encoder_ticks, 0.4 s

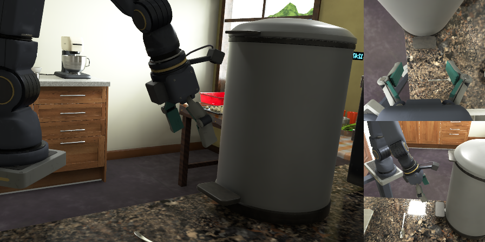R joints -10 4 -20 126 35 40 -80, 470 20 161, 30 30 -91, 70 -72 0, 96. Camera 580 -608 318, -20 96 -20, 97 22 7
1935,2099,1821,3486,2449,2500,1143,96

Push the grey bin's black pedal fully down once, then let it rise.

done
